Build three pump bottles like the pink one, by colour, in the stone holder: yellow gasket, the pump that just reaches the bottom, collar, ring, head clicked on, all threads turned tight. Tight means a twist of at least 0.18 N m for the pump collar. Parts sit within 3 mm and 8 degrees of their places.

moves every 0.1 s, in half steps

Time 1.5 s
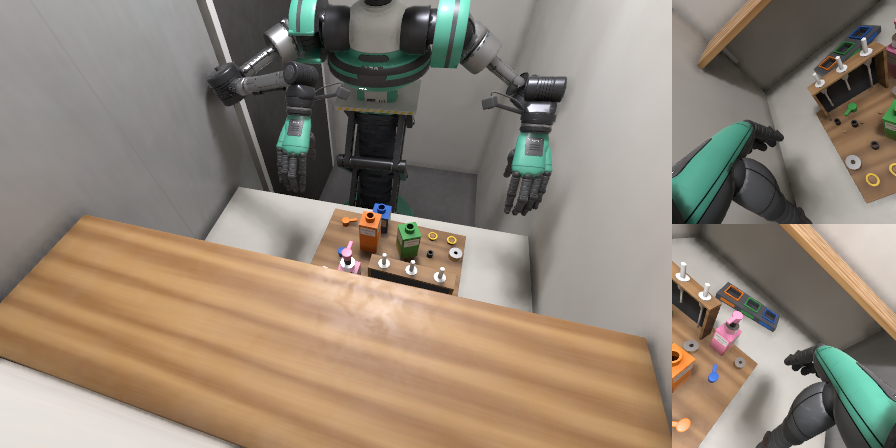C552 R472646407500600500475500403096t515488623i521606624m504606625r487607622l472604602e414625482 L592650385500600499524501597096t515512623i521394624m504394625r487393622l472396602e635646471

hold
hold
L496498498500500502500
L490498495500500504500
L483496489500500506500
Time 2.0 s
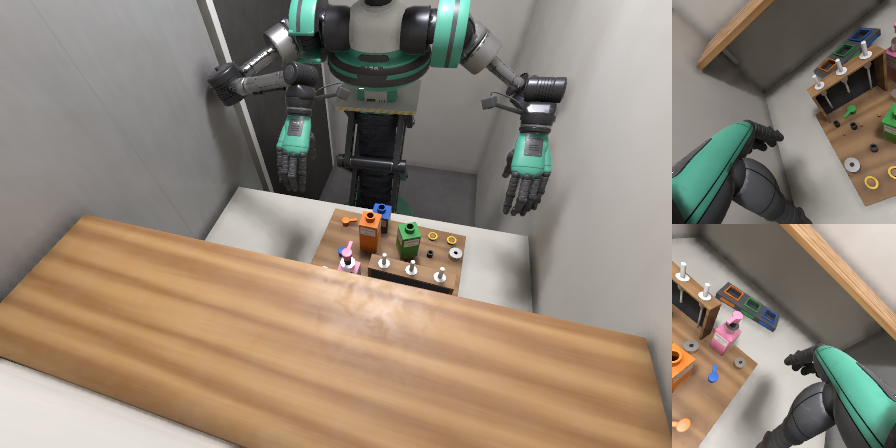C552 R472646407500600500475500403096t515488623i521606624m504606625r487607622l472604602e414625482 L591650384498600499524501597096t515512623i521394624m504394625r487393622l472396602e634646471

L475494485501500510500
L467490482501500512500
L457488478501500514500e474510469
L448484473499502516500
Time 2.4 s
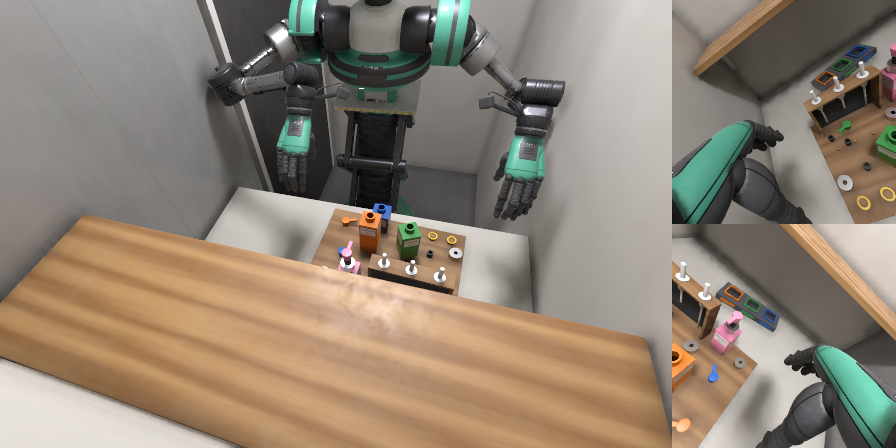C552 R472646407500600500475500403096t515488623i521606624m504606625r487607622l472604602e414625482 L583647380489599500524503597096t515512623i521394624m504394625r487393622l472396602e631647465

L438478471499502518500
L430472470499504518500
L422464468499504518500e463490448
L412458469499506518500e461482444
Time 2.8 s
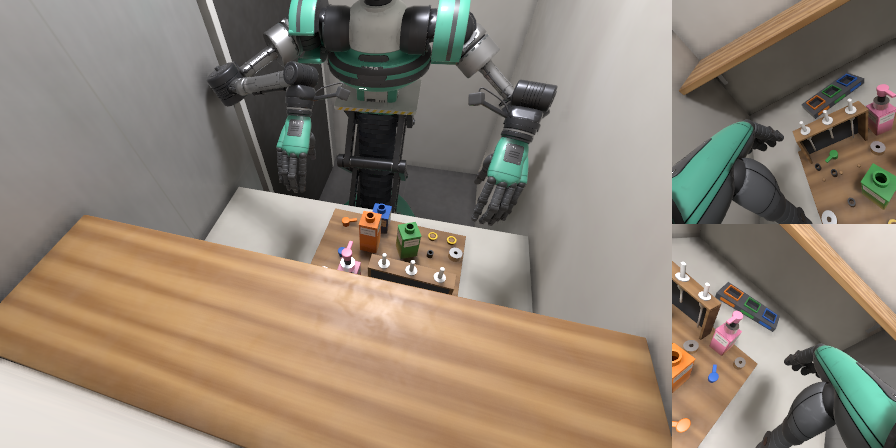C552 R472646407500600500475500403096t515488623i521606624m504606625r487607622l472604602e414625482 L567641374477597500527506596096t515512623i521394624m504394625r487393622l472396602e624647456

L404450471499506516500e455476440
L398442473499508514500e451470439
L393432478497508512500e449460439
L389426484497508510500e447450441
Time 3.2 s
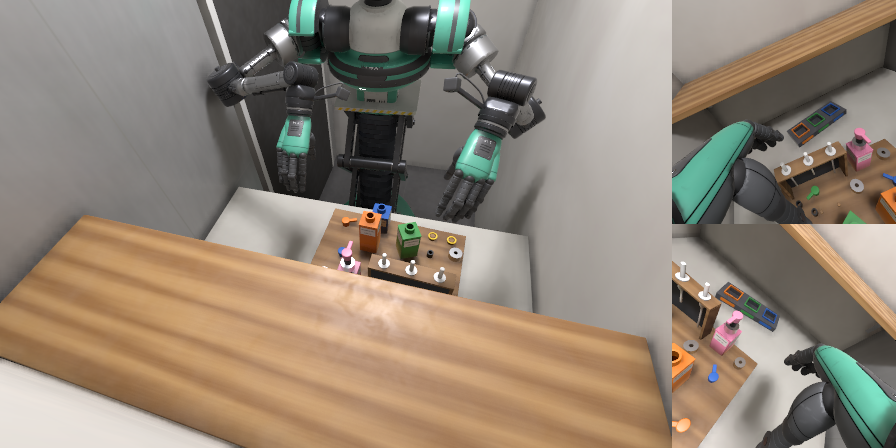C552 R472646407500600500475500403096t515488623i521606624m504606625r487607622l472604602e414625482 L545629369468595501532509594096t515512623i521394624m504394625r487393622l472396602e614640443

L387418490494508508500e445440445
L390414496494508506500e445432449
L392410502492508502500e445424453
L396408508490506499500e446416461
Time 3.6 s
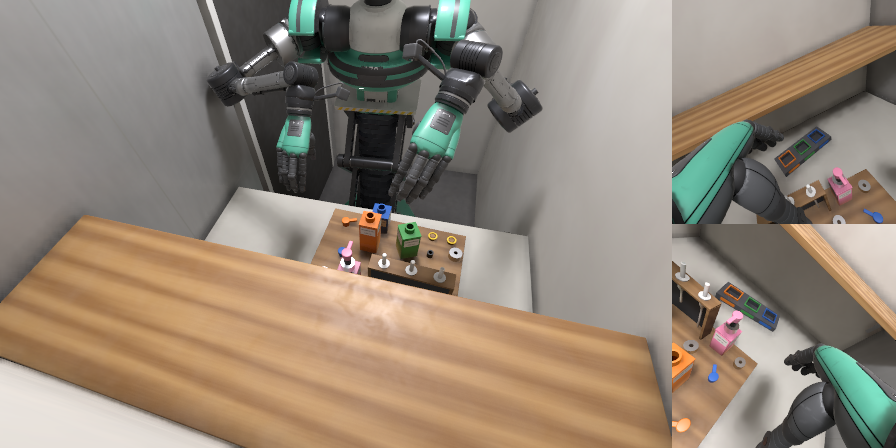C552 R471646407500600500475500403096t515488623i521606624m504606625r487607622l472604602e414625482 L525613368466594500536513592096t515512623i521394624m504394625r487393622l472396602e602626432

L403406513488502497500e448410469
L411406517486500495500e451404479
L421410518484498493500e451404487
L429408520482496493500e456400496
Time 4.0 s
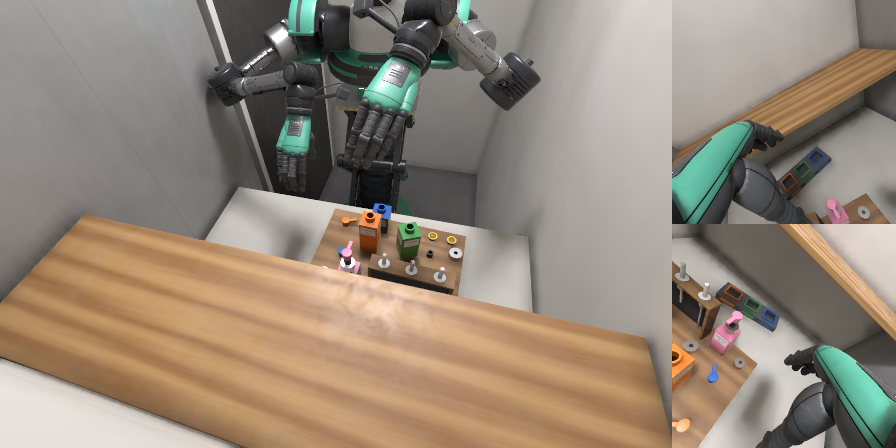C552 R471646407500600500475500403096t515488623i521606624m504606625r487607622l472604602e414625482 L507594370470595492538520590096t515512623i521394624m504394625r487393622l472396602e591606427

L439414519481494491500e458404504
L449414519481490491500e463406514
L459418518480488493500e469412520
L469420518480488493500e473418525
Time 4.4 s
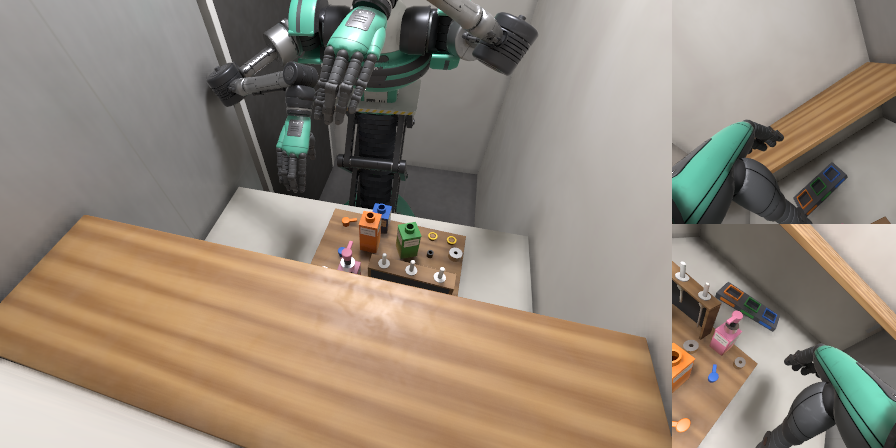C552 R471646407500600500475500403096t515488623i521606624m504606625r487607622l472604602e414625482 L496577374477595477534529589096t515512623i521394624m504394625r487393622l472396602e583587429

L477424517480488495500e475424527
L483428515480488495500e480430531
L489432513480488497500e482442529
L493440512482488497500e484450529
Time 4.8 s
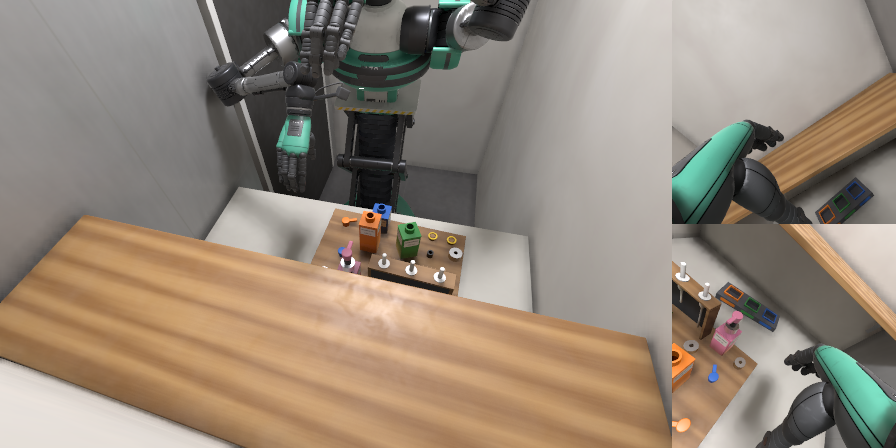C552 R471646407500600500475500403096t515488623i521606624m504606625r487607622l472604602e414625482 L492560377484591461526542587096t515512623i521394624m504394625r487393622l472396602e578572435

L497446510486488499500e485458527
L499454510488490499500e489464525
L500464508490492499500e493472520
L500474506492496498500e497482514
